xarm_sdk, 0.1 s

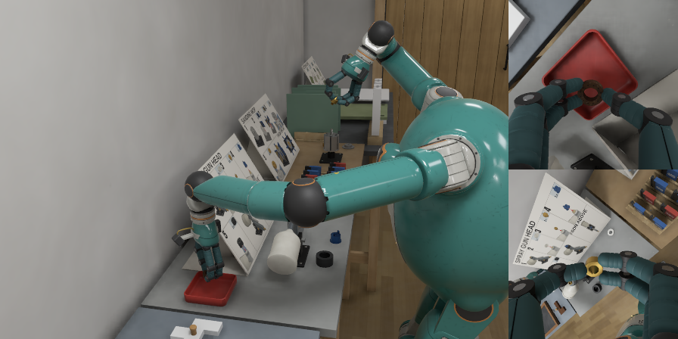R 342 -146 383, 54 16 -83, -55 -67 -49, 12, tips 0 -16 130, 12 13 131, -12 14 131. L 551 361 63, 1 0 -100, 78 -63 1, 21, tips 0 18 143, 12 -20 146, -12 -20 146. Base. Camera 51 1270 739, 34 -86 -37, -94 -35 -5
right.set_servo_cartesian([342.4, -146.4, 383.0, -149.3, -16.3, -48.7])
right.set_gripper_position(80)
right.move_thumb(0.0, -15.6, 129.7)
right.move_index(11.5, 13.3, 131.1)
right.move_middle(-11.5, 13.6, 130.7)
left.set_servo_cartesian([551.5, 360.8, 62.9, 179.5, -0.1, 51.0])
left.set_gripper_position(139)
left.move_thumb(0.0, 18.0, 143.3)
left.move_index(11.5, -19.9, 145.8)
left.move_middle(-11.5, -19.5, 145.7)
base.move(0.0, 0.0, 0.0)

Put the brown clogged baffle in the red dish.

right.set_servo_cartesian([342.3, -146.3, 383.3, -149.3, -16.3, -48.7])
right.set_gripper_position(0)
right.move_thumb(0.0, -10.5, 127.6)
right.move_index(11.5, 6.3, 127.1)
right.move_middle(-11.5, 8.6, 127.8)
left.set_servo_cartesian([551.6, 359.9, 43.8, 179.5, -0.2, 50.9])
left.set_gripper_position(41)
left.move_thumb(0.0, -6.8, 131.4)
left.move_index(11.5, 2.6, 137.1)
left.move_middle(-11.5, 2.1, 137.0)
base.move(-0.2, 0.0, 0.0)
